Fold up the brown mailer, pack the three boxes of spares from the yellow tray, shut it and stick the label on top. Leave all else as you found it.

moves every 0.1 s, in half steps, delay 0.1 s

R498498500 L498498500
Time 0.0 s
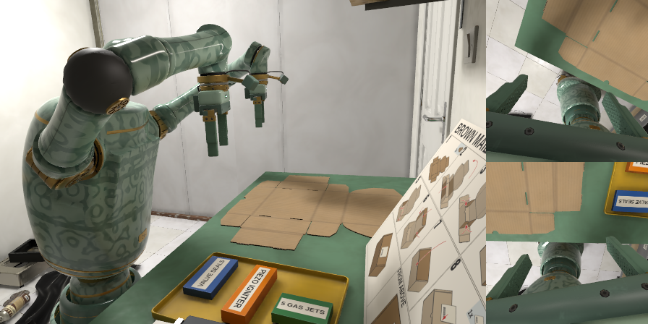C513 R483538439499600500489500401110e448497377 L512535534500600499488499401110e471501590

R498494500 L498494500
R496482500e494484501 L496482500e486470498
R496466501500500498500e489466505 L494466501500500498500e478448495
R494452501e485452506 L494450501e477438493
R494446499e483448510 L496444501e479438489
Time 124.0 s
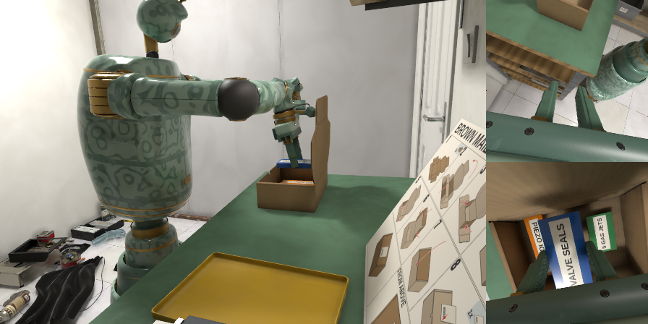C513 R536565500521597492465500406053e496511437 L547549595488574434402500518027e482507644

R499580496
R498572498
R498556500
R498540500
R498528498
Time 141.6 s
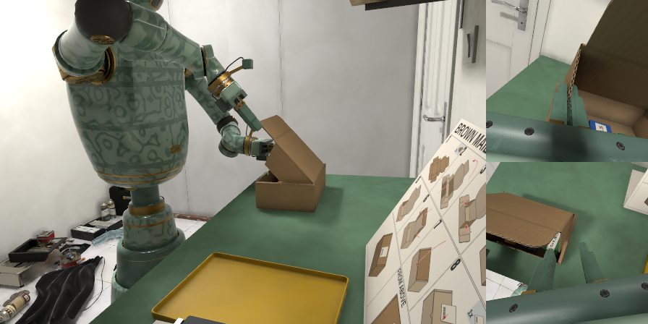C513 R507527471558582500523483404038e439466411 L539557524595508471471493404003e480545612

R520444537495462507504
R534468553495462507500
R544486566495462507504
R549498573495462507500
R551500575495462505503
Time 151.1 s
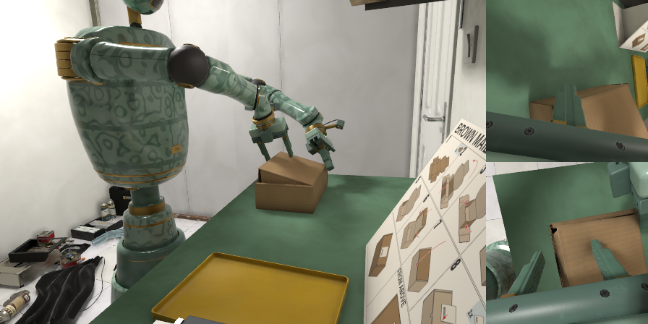C513 R524565522530591529592481465068e469492448 L566570509515565425441446441000e512510601

R496526500501502506503
R498520500502500502503
R498518500 L498498502
R498514500 L500484516
R500510500 L502466531
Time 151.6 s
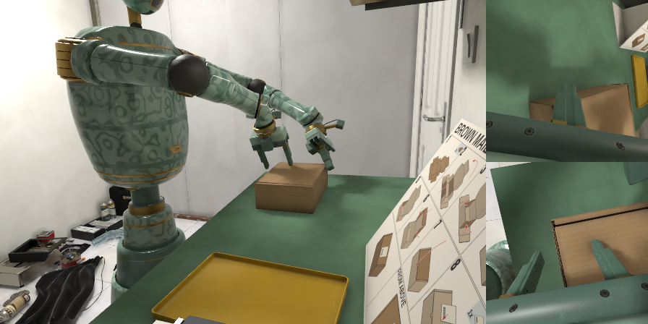C513 R523570522527591530592484464071e469496449 L565570510515565425441446441000e512509603

R500506500 L503454539
L501460536
L501476522
R500504500500500502500
L500498500
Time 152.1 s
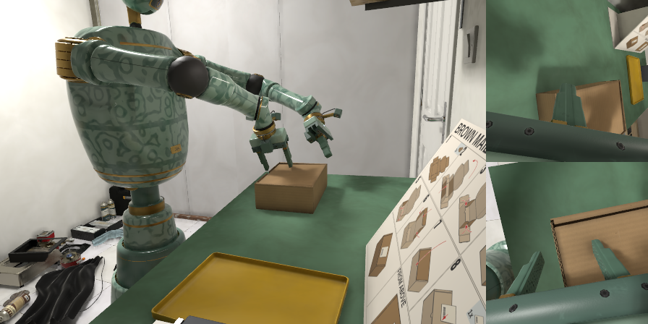C513 R523571522528591530592484464071e469496449 L566561518515565425441446441000e512504611

hold
R498502500500500502496 L498496504500500502500
R496488498 L485486520503492508500
R489470495500500502491 L473472539504482517500
R480448481495502495500 L464462550504476519500
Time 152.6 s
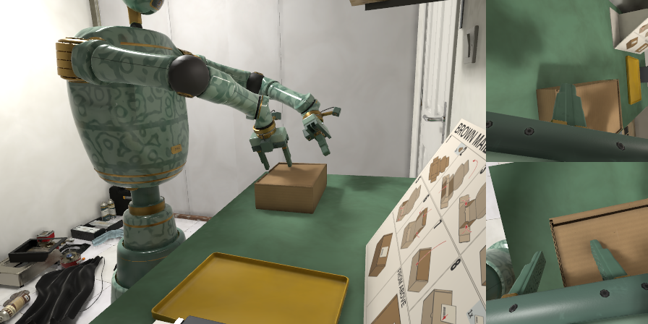C513 R523568521527592530592484464059e469494447 L563558522516567427448443436000e511500616

R471440462489504489492 L462460550503476521500
R467448441482504482500 L462462548505478521500
R467460427475506477493 L466466544506480519500
R466468421473506474500 L478478530502486512500e489470527
R466470421473506474492
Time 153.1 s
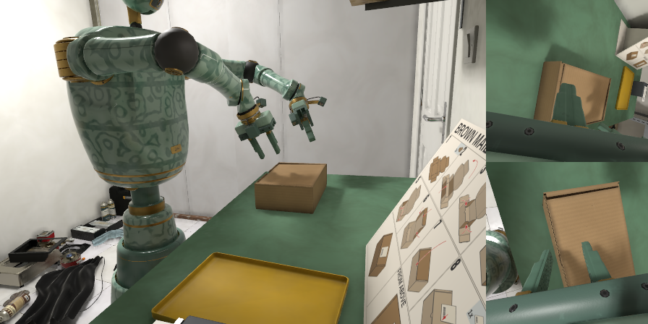C513 R514556505544589512586462465044e464481435 L555549533519571433470439427000e507489628

R468472419471506474500
R471474426473506476500
R480482453482504484500
hold
R498498498498502500500
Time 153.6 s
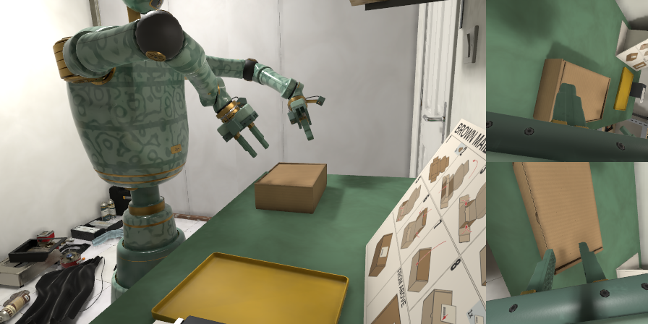C513 R508551491559581496576443470036e460476429 L555549533518572433471438427000e507488628

R500500500
hold
B500499498
B502494489
B504485472
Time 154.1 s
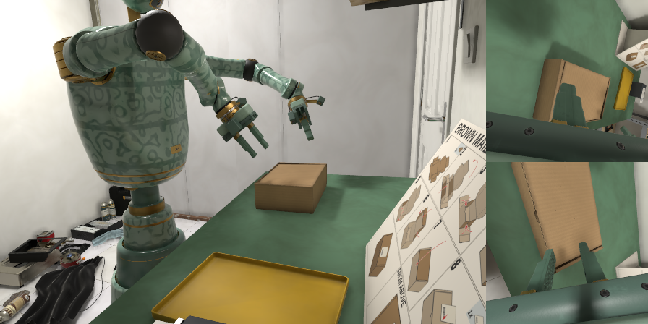C513 R508551489558581494576443469036e458476428 L555549531517571432470438427000e508488626

B506476456
B507471449
B507473452
B505480464
B502490483
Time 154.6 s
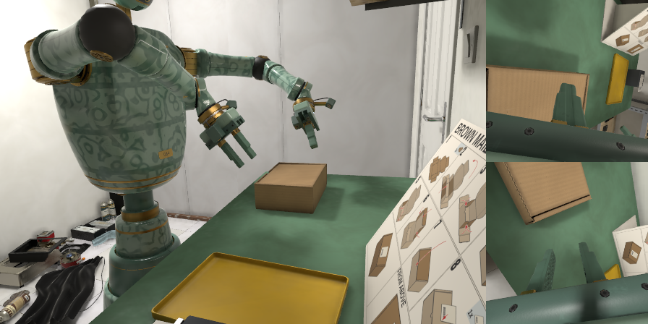C513 R497551459557581486570443457036e439476408 L549549493507572431459439432000e519488596

hold
hold
hold
hold
hold
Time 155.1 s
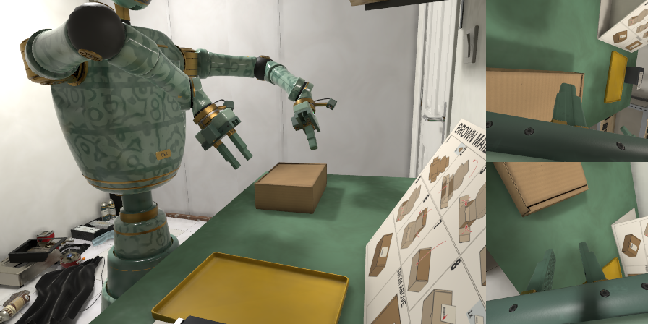C513 R496551459557581485570443457036e437476407 L549549492506572431458439433000e519488594

hold
hold
hold
hold
R481502455495500491500
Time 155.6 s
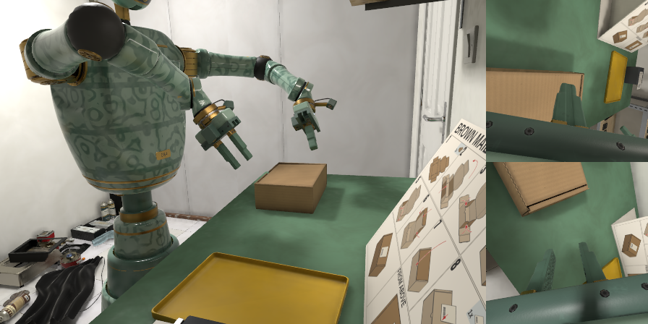C513 R496551459557581485570443457036e438476407 L549549493506572430458439433000e519488595

R463504413490500485500
R453504391488500482500
R455504392488500480500
R455504394486500480500
R455504396486498480500e375530452
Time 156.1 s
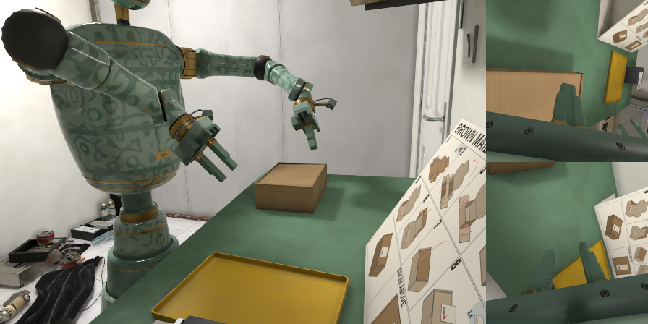C513 R486552433569569478560429463036e413481391 L549549493506572430458438433000e519488595

R455504394488498480500e362536462
R455506392486500482500e362534475
R455504392486500482500e370530492
R457504394486500480500e377522501
R457502394488500480500e390510508
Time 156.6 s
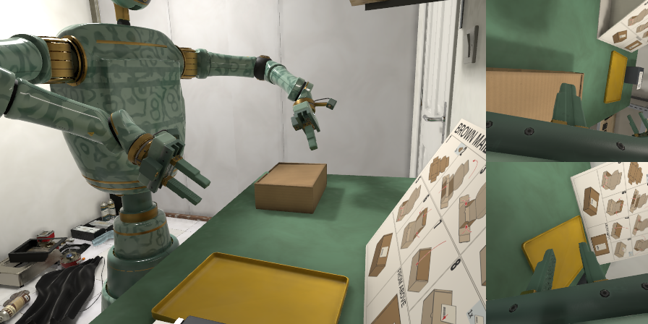C513 R475553405580553471546416472036e378488385 L549549493506572430458438433000e519488595

R455502396488500480500e412502513
R455504396486500480500
R455504394486500480500
R455504394488498480500
R455504396488498482500
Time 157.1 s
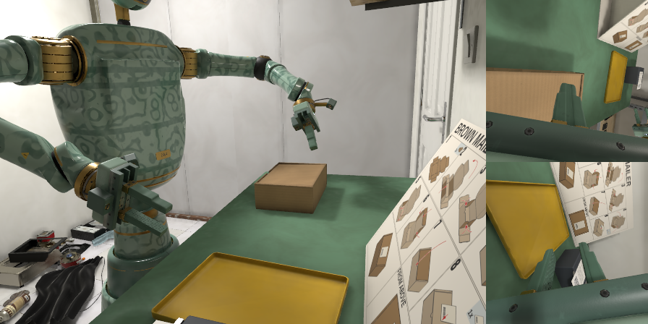C513 R463555376588535467530406482036e359489389 L549549493506572430458438433000e519488595

R455504396486500482500
R457502394486500482500
R459502396486500480500
R460502402488500480500
R466502417490498485500e529514494
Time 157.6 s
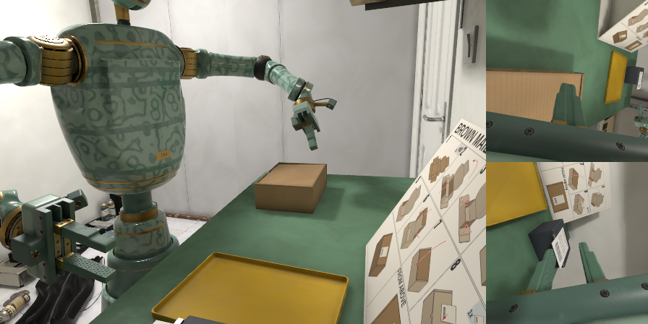C513 R452556348592515464514401493036e359492390 L549549493506572430458439433000e519488595

R474500436493500489500
R486498464497500494500
hold
hold
hold
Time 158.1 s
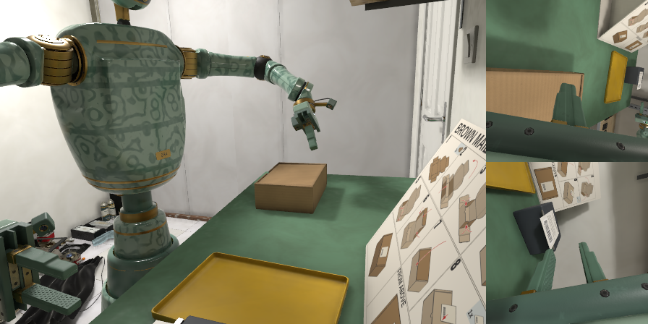C513 R448556340593509465509400496036e362494389 L549549493506572430458439433000e519488595

R527526493
R556552485498502498500
R575558481
R573548479500502500496
R561528481
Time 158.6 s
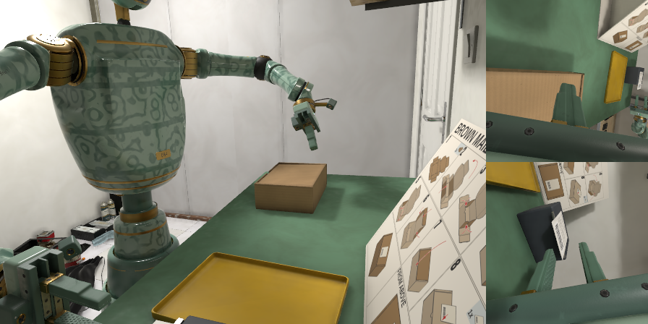C513 R462567336593508464508400497032e379506389 L549550493506572431458439433000e519488594

R546510484
R536502486
R525502491
R513500496
R504500499
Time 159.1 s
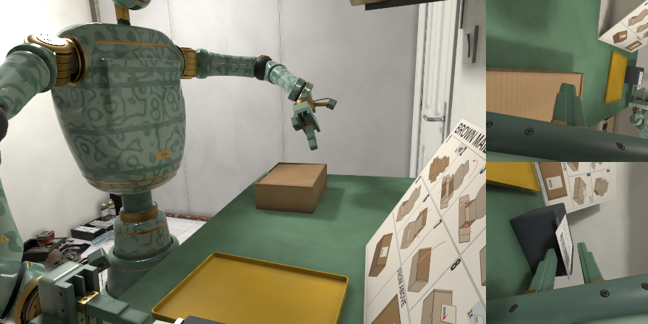C513 R471569333593509464508400497032e388510391 L549549493506572430458439433000e519488595

hold
hold
R498498500500500500468
R498498500
hold
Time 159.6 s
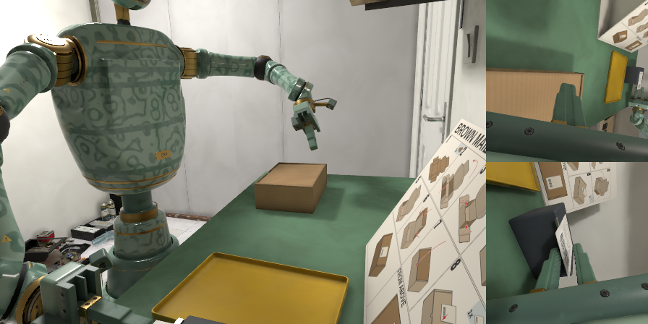C513 R471569333593509464508400496000e389511391 L549549493506572430458439433000e519488595

hold
hold
hold
R502492500
R504480500
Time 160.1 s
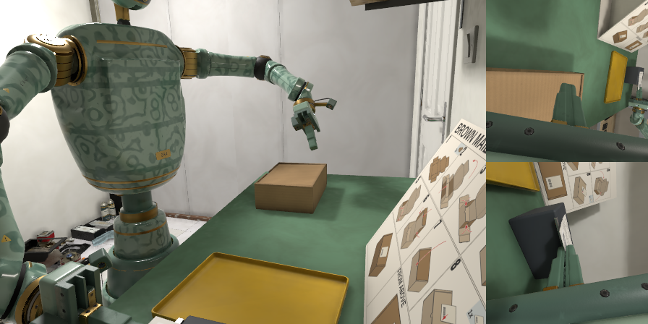C513 R471568333593509464508400497000e388510391 L549549493506572430458439433000e519488595

R506468499
R506458499
R496440501e468448482
R483430510500504500500
R464446532500514500500
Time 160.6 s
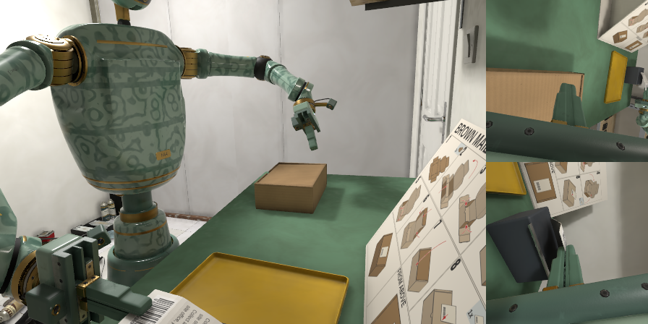C513 R470556333592509462508400497000e380499387 L549549493506572430458438433000e519488595

R447468554500524500500
R439484565500530498500
R441494569500534498500
R443500567500534500500
R446502562498532500500
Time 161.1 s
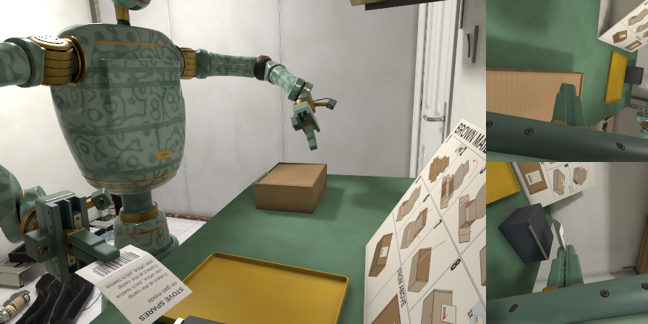C513 R455551349579509439507400494000e362494389 L549549493506572430458438433000e519488595

R463502538498522500500
hold
R498500500
hold
B499500501
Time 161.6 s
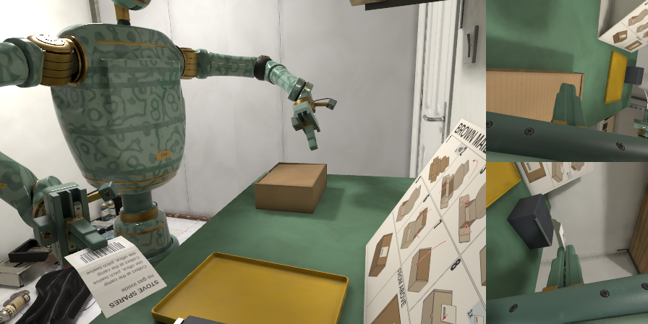C513 R451551354572509432507400494000e360494390 L549549493506572430458439433000e519488595

B495504510
B488510527
R499496506 B480516544
B474520556
B470522562
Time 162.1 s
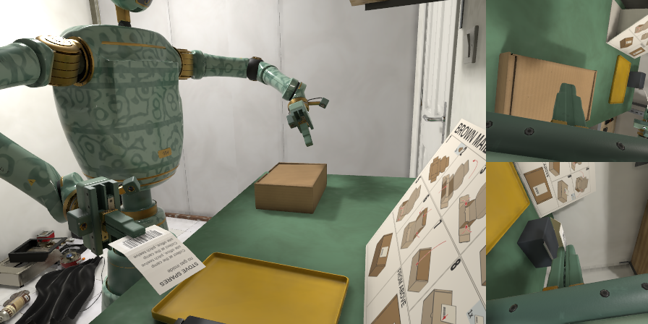C513 R467551370580509441507400495000e372494395 L548550519514572432467439428000e506488617

B471522561
B475519553
B482514539
B490508521
hold
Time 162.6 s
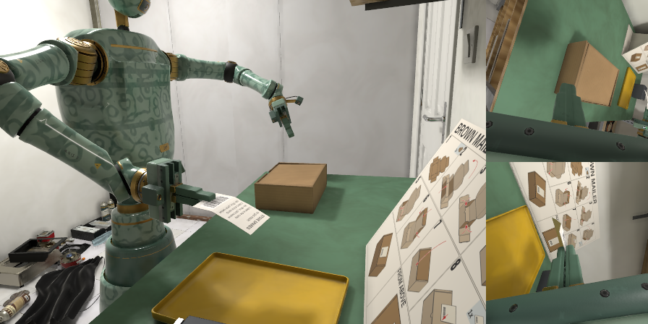C513 R485551395588509454508400496000e388494404 L541549556525571435479438424000e484488645

hold
hold
hold
hold
hold
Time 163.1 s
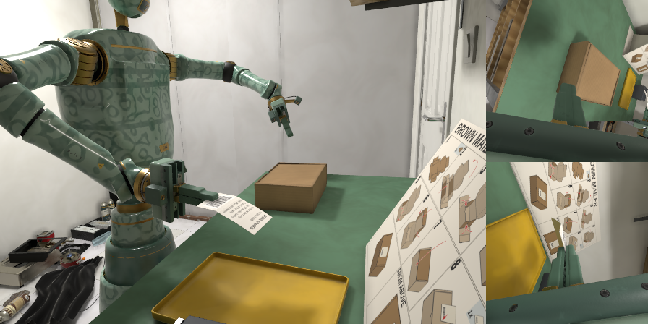C513 R485551395589509454508400496000e388494404 L541549556525572435479438424000e484488645

hold
hold
hold
R513500544500498500500 L506504454500502500500
R525500588 L513510409500506500500
R533502607502498502500 L516512387500506500500
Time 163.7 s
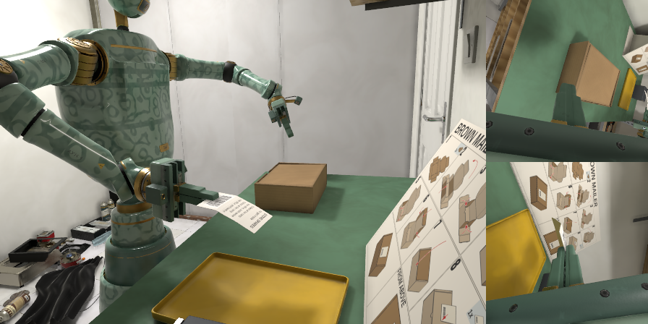C513 R486551401589509455508400496000e391497404 L541550549524572434478438424000e488489638

R533502607502496502500 L516512387500506500500
R531500609502496502500e559532513 L514510387500506500500
R529500608e564536518 L514510389500506500500
R531500607500498502500e565542526 L515510393500504500500
R531502607502496502500e562546532 L517510399498504500500
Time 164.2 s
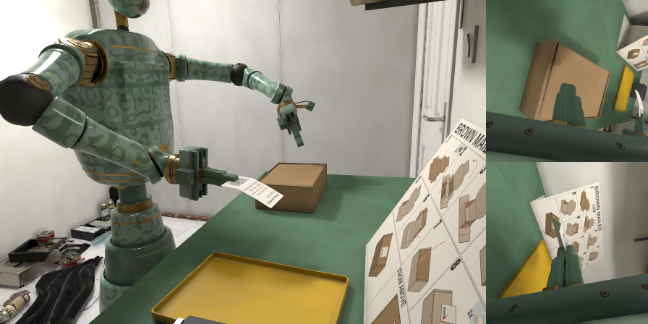C513 R495552429590512457511401495000e406506409 L546553520520572434474439426000e498494612

R531500607e564546538 L512506417498504498500
R529502606502496502500e563550544 L507506440
R531500609e562550550 L504500468
R531502609500496502500e561550558 L499502490500500500500
R531500607500496502500e559546564 L500498500
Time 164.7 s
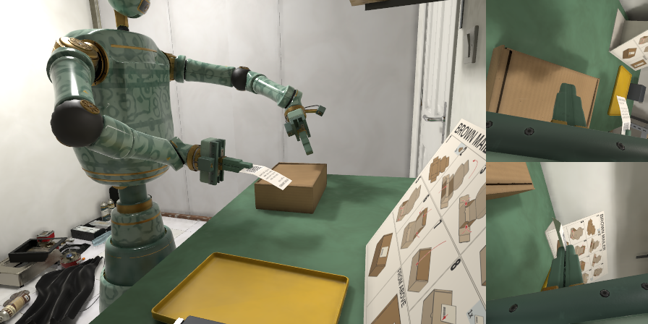C513 R503552458591514460513401494000e423519421 L548555504518572433472438427000e498497598

R531502605502496502500e556544569
R535504603e555538575
R542510600502496502500e554532581
R549516591e553522579
R553520579502496502500e547512574
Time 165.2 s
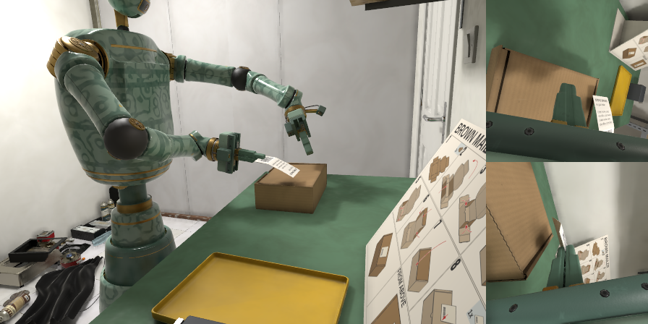C513 R513554485591516463515401494000e438529442 L548555504518572433472438427000e498497598

R547520560e537504561
R535514543
R517508522
hold
hold
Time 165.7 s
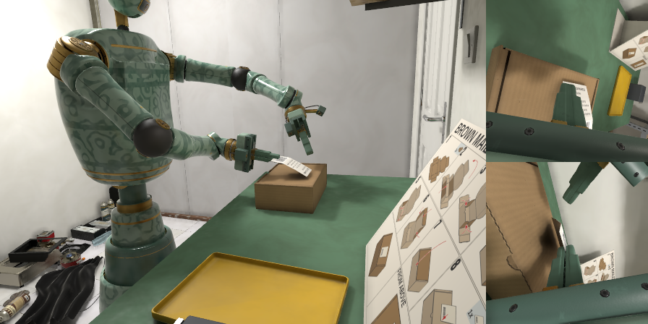C513 R522558497592517464515401494000e443530453 L548555504518572433472438427000e498497598

hold
R498518498
R498532498 L497500494
R498532500 L485512462
R498522500 L472526432
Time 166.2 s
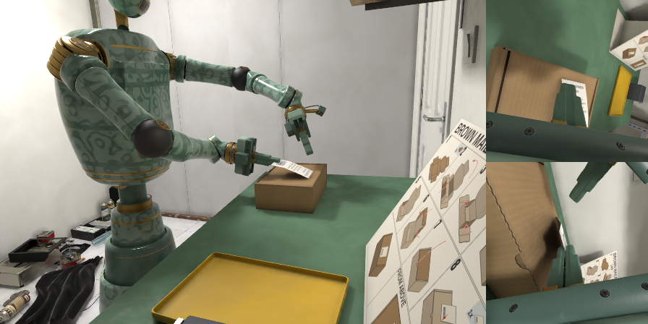C513 R522562497592517464516401494000e443531454 L548555503518572433472438427000e498498595

R498512500 L471534430
L478534449e490514448
R500498502500498502500 L487532474
L495528491
R500498500500500500500 L498522498
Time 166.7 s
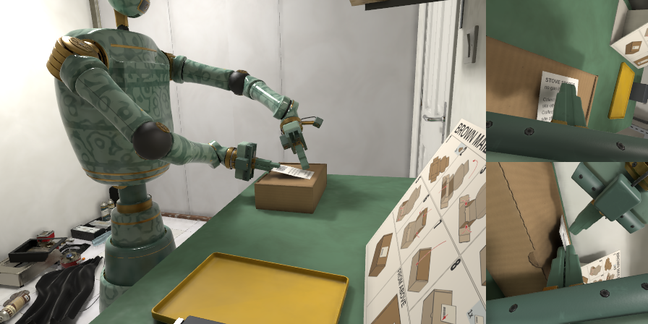C513 R522564497592517464516402494000e443531454 L543564489518572433472438427000e496502584

L500516500
L498510500
hold
hold
R498500500500500500512
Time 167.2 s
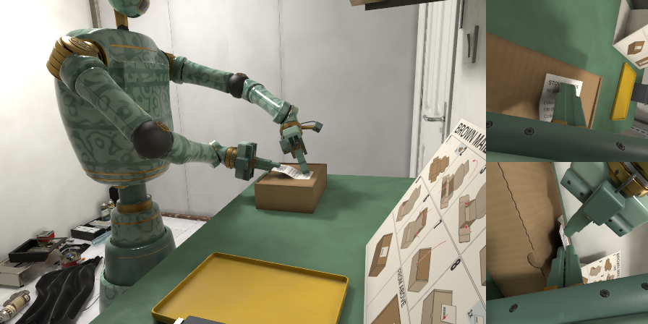C513 R522564497592517464516402494000e443531454 L543566489519571432472438427000e495504584

hold
hold
hold
R496500501
R487498504
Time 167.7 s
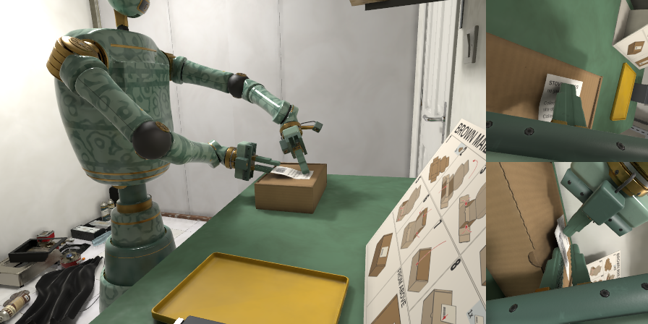C513 R522564497592517464516402494012e442532454 L543566489519571432472438427000e495504584

R475498507 L496502501
R463496505500500500503e487510492 L494488503
R457486491500500500508e483506476 L477482509
R456472464e474496452 L449484520
R457462440500500500506e468484433 L443502521
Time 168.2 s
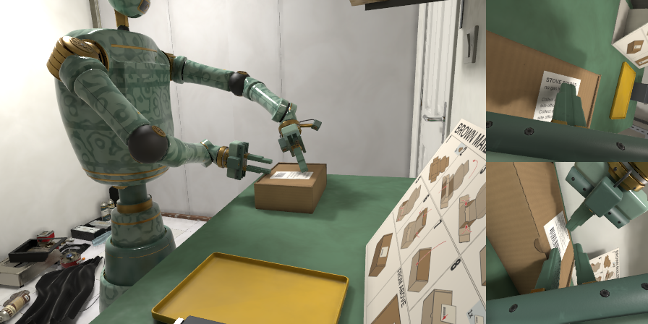C513 R513562496592518465517402493020e438533448 L540564490519572433472438427000e498498589

R457456428e465474425 L466520512
R459456422500502498507e461470423 L487526504
R462454421e457464424
R470462438 L496500501
R486482470 L496486501
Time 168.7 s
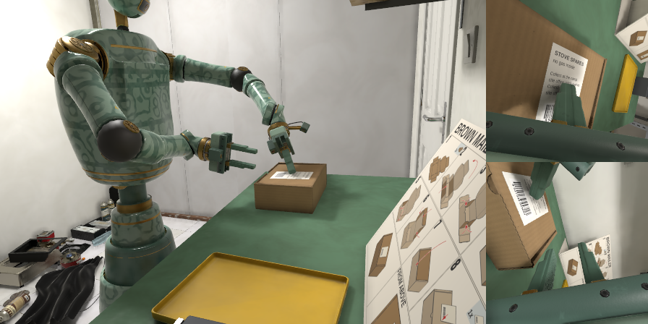C513 R502551477592518465516402493033e428525429 L534566493519571432472438427000e498498591

L479480509
R500498500 L453484520
R498498500498500500500 L447502522e505480525
L466520512
L488524502
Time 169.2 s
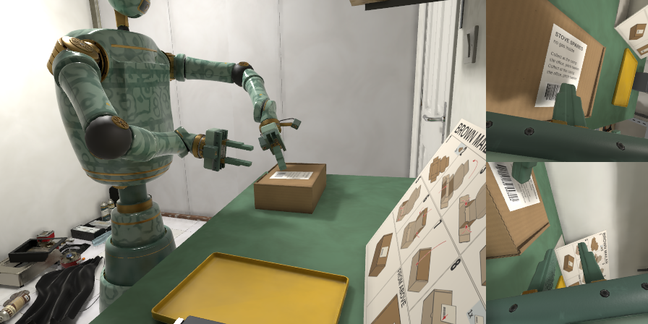C513 R501550475592517464516401494033e427525428 L525565496519572433471438427000e499494595

L498514500
L498500502
L498488502
L501472506500500500510
L504456517500500500507
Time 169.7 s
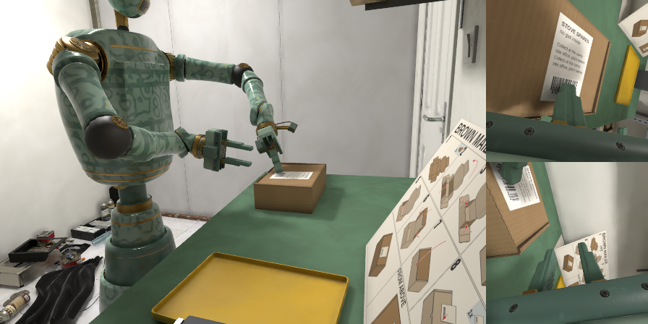C513 R502550475592517464516401494033e427525428 L524565496518572433472438427000e499493597

L505448537500500500507
L510448564
L514448582500502500514
L517448591e488450583
L515446591500500500513
